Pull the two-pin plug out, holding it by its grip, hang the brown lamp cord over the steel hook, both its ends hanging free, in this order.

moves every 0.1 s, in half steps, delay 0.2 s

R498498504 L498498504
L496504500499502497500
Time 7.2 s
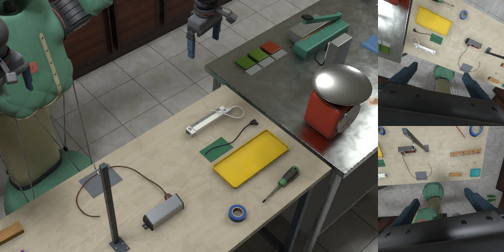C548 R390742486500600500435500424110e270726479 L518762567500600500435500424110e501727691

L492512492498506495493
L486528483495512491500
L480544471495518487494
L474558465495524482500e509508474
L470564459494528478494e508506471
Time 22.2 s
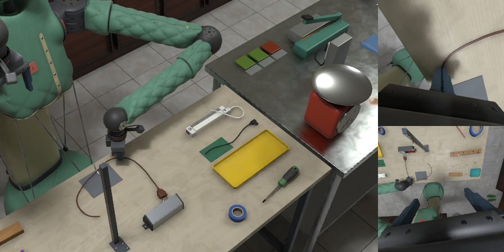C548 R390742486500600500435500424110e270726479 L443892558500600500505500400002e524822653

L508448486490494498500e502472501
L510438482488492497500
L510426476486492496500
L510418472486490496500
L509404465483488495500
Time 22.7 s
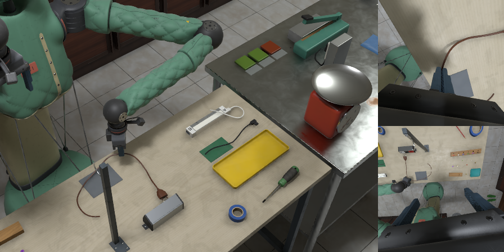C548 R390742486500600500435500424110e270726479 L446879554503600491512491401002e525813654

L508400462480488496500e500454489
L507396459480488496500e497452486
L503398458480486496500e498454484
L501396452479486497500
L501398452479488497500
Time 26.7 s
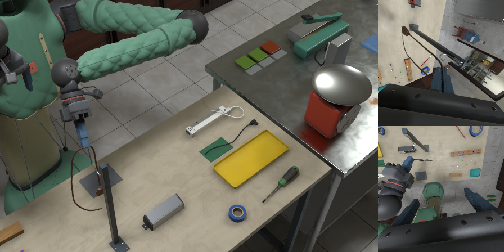C548 R390742486500600500435500424110e270726479 L432790487525568431546429446002e507773611

hold
hold
hold
hold
hold
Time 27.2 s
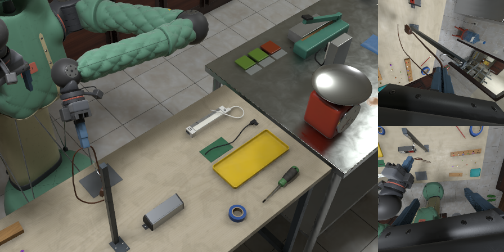C548 R390742486500600500435500424110e270726479 L432790487525568431546429446002e507773611

hold
hold
hold
hold
hold
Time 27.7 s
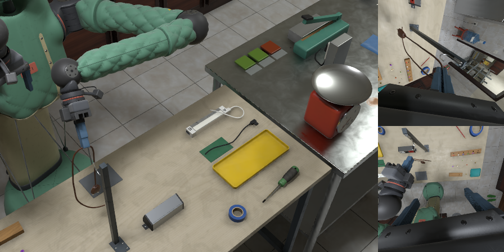C548 R390742486500600500435500424110e270726479 L432790487525568431546429446002e507773611

hold
hold
hold
hold
hold
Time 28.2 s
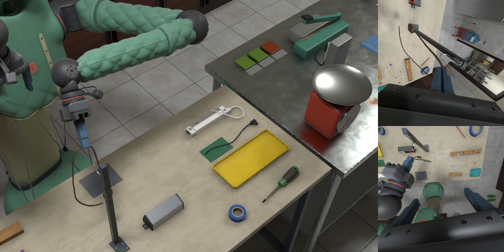C548 R390742486500600500435500424110e270726479 L432790487525568431546429446002e507773611

hold
hold
hold
hold
hold
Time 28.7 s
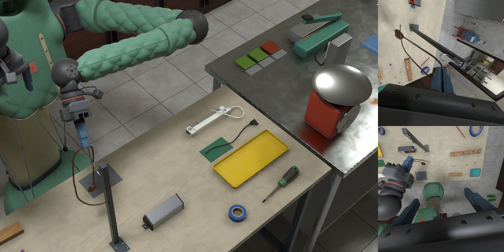C548 R390742486500600500435500424110e270726479 L432790487525568431546429446002e507773611

hold
hold
hold
hold
hold
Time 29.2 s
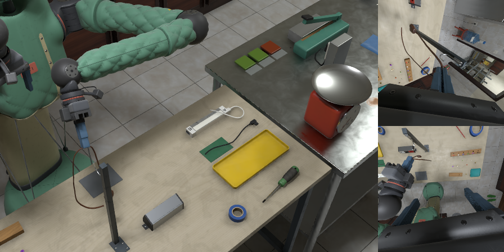C548 R390742486500600500435500424110e270726479 L432790487525568431546429446002e507773611

hold
hold
hold
hold
L505496498
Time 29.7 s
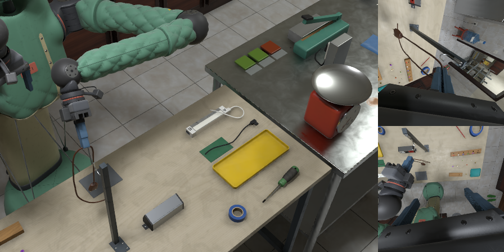C548 R390742486500600500435500424110e270726479 L432790487525568431546429446002e507773611

L513498490
L521500481499500502500
L529500473
L533500469
L533502469
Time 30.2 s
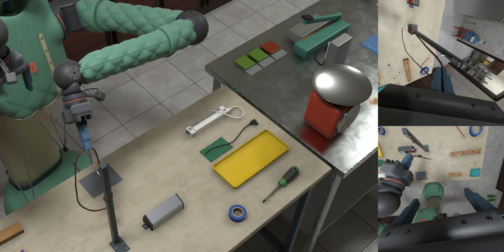C548 R390742486500600500435500424110e270726479 L435790484525568431546429446002e508774611

L532510477
L530516487
L523524501
L516528509500498500500
L509530508
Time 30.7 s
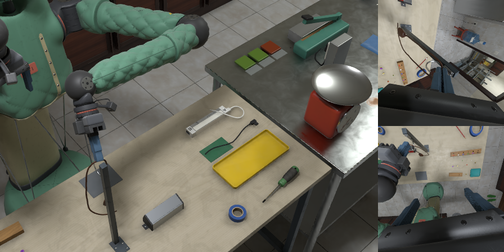C548 R390742486500600500435500424110e270726479 L444794476525568431546429446002e509779611

L502528505
L501526503
L501526503
L501524503
L500516504
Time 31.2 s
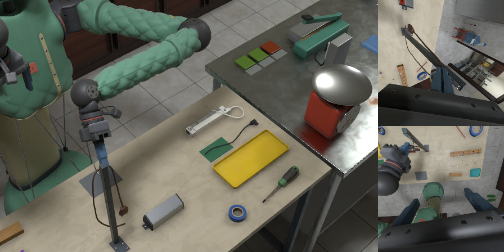C548 R390742486500600500435500424110e270726479 L446801477525568432546429447002e510783612

L500508504
hold
hold
hold
hold
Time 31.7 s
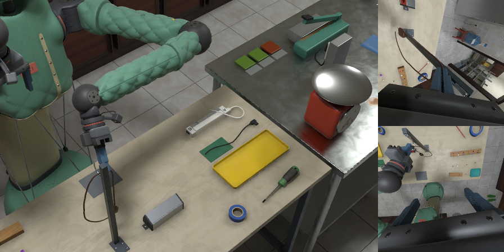C548 R390742486500600500435500424110e270726479 L446806477525568431547429447002e511786612

L501498503500500500516
hold
hold
hold
L499494506
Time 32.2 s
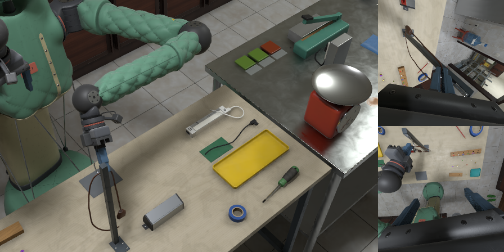C548 R390742486500600500435500424110e270726479 L446806477525568432547429447015e511786612

L496486514
L494478524500500500504
L492466538
L489454550500500500513e507478523
L486442562e509470530
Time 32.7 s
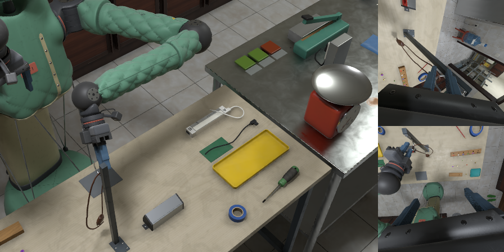C548 R390742486500600500435500424110e270726479 L446804480525569432547430446022e512783615

L485436570500500500510e509466534
L484438567
L486448557500500500505
L490460542
L494474528
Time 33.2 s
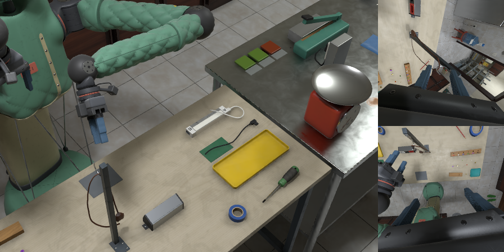C548 R390742486500600500435500424110e270726479 L442789496525568431547429447050e513774624

L498486514
hold
hold
hold
hold
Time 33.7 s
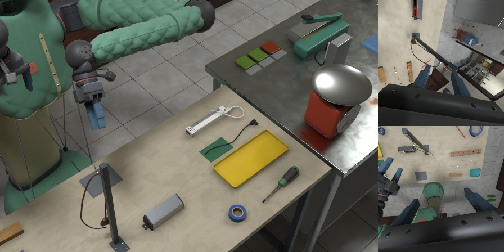C548 R390742486500600500435500424110e270726479 L441785501525568431547429447050e514772626

hold
hold
hold
hold
hold
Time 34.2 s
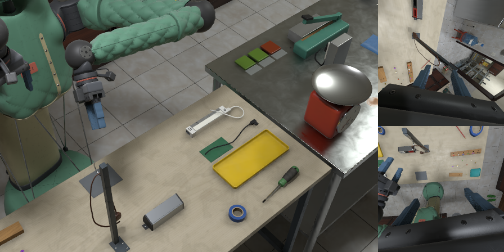C548 R390742486500600500435500424110e270726479 L441785501525568432547429447050e514772626

hold
hold
hold
hold
hold
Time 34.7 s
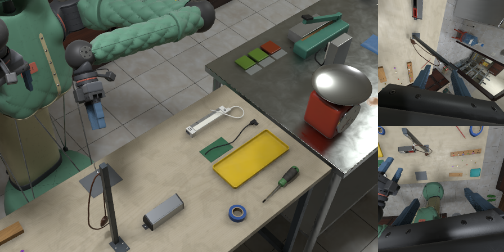C548 R390742486500600500435500424110e270726479 L441785501525568432547429447050e514772626

hold
hold
hold
hold
hold
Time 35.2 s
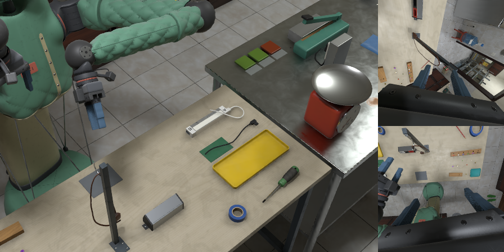C548 R390742486500600500435500424110e270726479 L441785501525568432547429447050e514772626

hold
hold
hold
hold
hold
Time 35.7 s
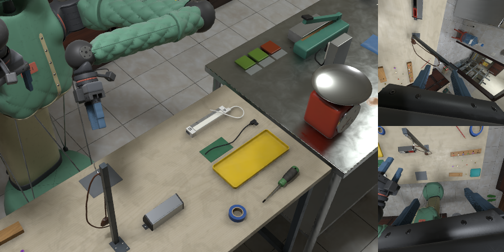C548 R390742486500600500435500424110e270726479 L441785501525568432547429447050e514772626

hold
hold
hold
hold
hold
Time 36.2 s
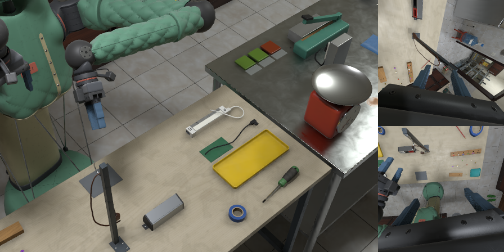C548 R390742486500600500435500424110e270726479 L441785501525568432547429447050e514772626

hold
hold
hold
hold
hold
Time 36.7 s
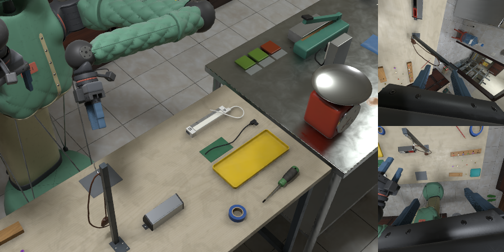C548 R390742486500600500435500424110e270726479 L441785501525568432547429447050e514772626

hold
hold
hold
hold
hold
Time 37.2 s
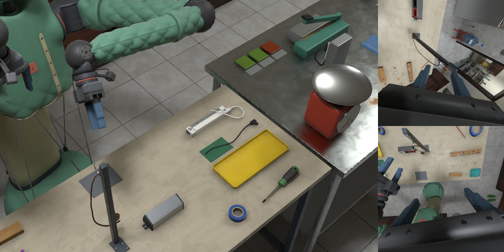C548 R390742486500600500435500424110e270726479 L441785501525568432547429447050e514772626

hold
hold
hold
hold
hold
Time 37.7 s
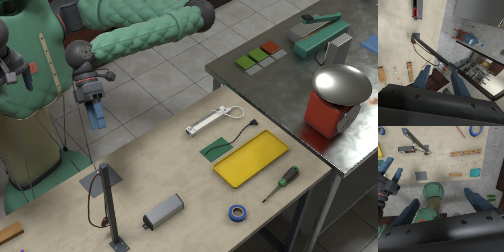C548 R390742486500600500435500424110e270726479 L441785501525568432547429447050e514772626

hold
hold
hold
hold
hold
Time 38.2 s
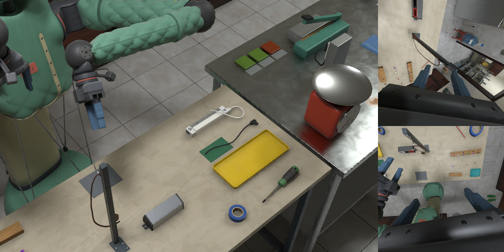C548 R390742486500600500435500424110e270726479 L441785501525568432547429447050e514772626

hold
hold
hold
hold
hold
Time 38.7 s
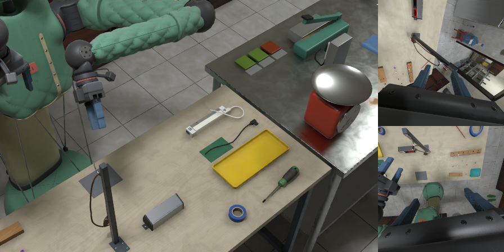C548 R390742486500600500435500424110e270726479 L441785501525568432547429447050e514772626

hold
hold
hold
hold
hold
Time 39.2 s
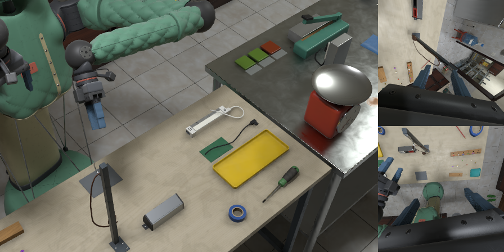C548 R390742486500600500435500424110e270726479 L441785501525568432547429447050e514772626

hold
hold
hold
hold
hold
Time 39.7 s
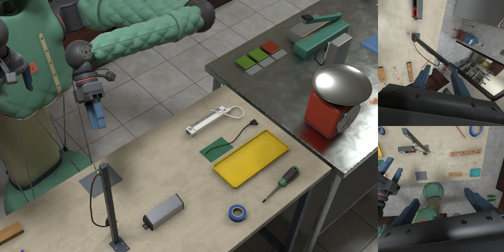C548 R390742486500600500435500424110e270726479 L441785501525568432547429447050e514772626

hold
hold
hold
hold
hold
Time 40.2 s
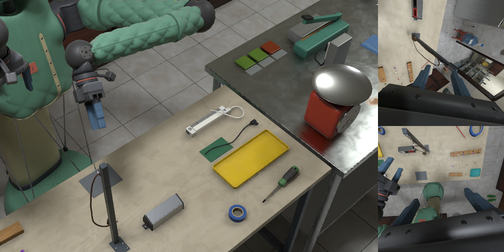C548 R390742486500600500435500424110e270726479 L441785501525568432547429447050e514772626

hold
hold
hold
hold
hold
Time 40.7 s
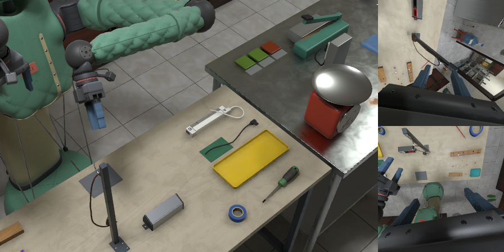C548 R390742486500600500435500424110e270726479 L441785501525568432547429447050e514772626

hold
hold
hold
hold
hold
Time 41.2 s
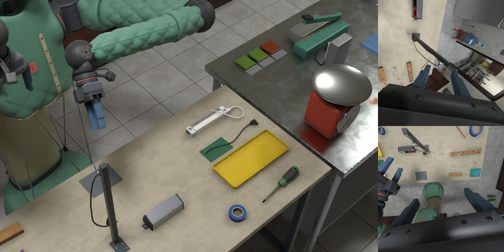C548 R390742486500600500435500424110e270726479 L441785501525568432547429447050e514772626

hold
hold
hold
hold
hold
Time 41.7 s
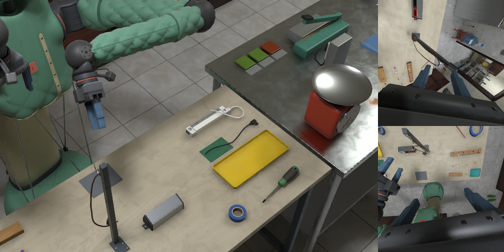C548 R390742486500600500435500424110e270726479 L441785501525568432547429447050e514772626

done
